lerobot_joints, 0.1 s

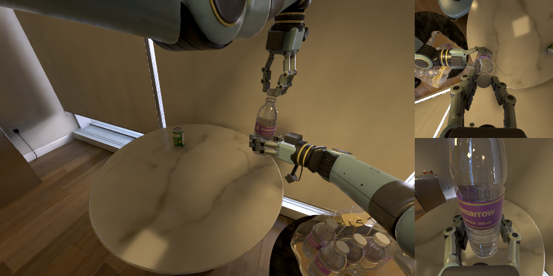R joints 42 -11 25 -93 49 69, 655 84 1038, 47 86 -17, 88 -48 0, 52. L joints 71 -16 34 -5 -107 168, 645 67 1206, -1 0 -100, 44 90 0, 30. Torso joints 651. Head 25 33. Camera 152 38 1351, 76 35 -55, 42 -91 0
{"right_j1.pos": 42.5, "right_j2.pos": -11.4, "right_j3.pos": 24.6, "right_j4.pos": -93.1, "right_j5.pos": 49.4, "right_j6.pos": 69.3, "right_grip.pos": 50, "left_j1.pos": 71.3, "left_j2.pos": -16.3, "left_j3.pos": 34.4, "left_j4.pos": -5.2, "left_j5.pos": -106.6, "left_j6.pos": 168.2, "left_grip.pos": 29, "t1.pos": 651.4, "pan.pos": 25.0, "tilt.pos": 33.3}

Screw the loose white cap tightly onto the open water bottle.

{"right_j1.pos": 42.3, "right_j2.pos": -11.4, "right_j3.pos": 25.1, "right_j4.pos": -93.4, "right_j5.pos": 49.5, "right_j6.pos": 69.7, "right_grip.pos": 44, "left_j1.pos": 70.5, "left_j2.pos": -16.3, "left_j3.pos": 34.7, "left_j4.pos": -5.4, "left_j5.pos": -106.1, "left_j6.pos": 168.1, "left_grip.pos": 19, "t1.pos": 651.5, "pan.pos": 25.1, "tilt.pos": 33.4}
